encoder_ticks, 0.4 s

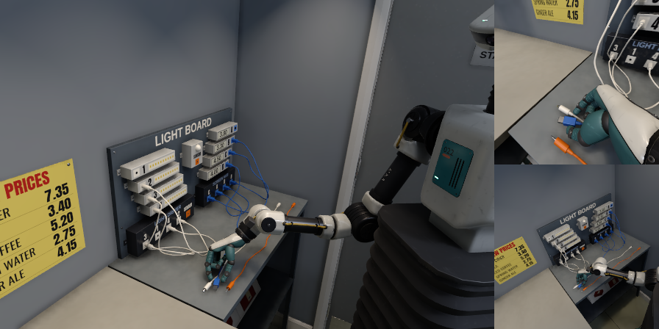R joints 14 4 83 22 -51 26, 565 -186 21, 18 56 -81, 94 -34 -2, 12, tips 15 27 125, 15 66 126, 7 43 74, -10 40 66, -21 39 60. Torso joints 457. Base. Camera 631 581 701, -16 -91 -38, -99 15 6
2211,2094,2987,2302,1465,2349,12,15,27,125,15,66,126,7,43,74,-10,40,66,-21,39,60,457,0,0,2048

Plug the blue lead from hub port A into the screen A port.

2211,2093,2987,2301,1465,2350,3,15,33,125,15,59,126,6,43,74,-10,40,66,-21,39,60,457,0,0,2048
